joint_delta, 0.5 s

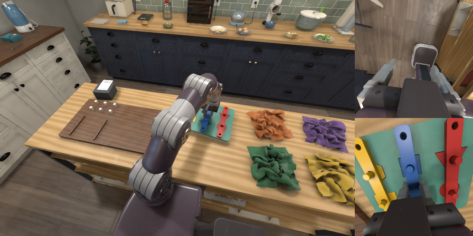R joints 110 47 21 63 2 45 -12, -112 -680 62, 0 -7 -100, -99 16 -1, 29. L joints 10 -2 18 128 0 36 -10, 316 231 187, 0 0 -100, 0 -100 0, 94. Torso joints 722. Base. Head -78 51. Camera -45 -77 752, 13 -61 -78, -98 -21 0

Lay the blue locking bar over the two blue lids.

R500512504496500489499491 L499500500500500500501500 B500500500
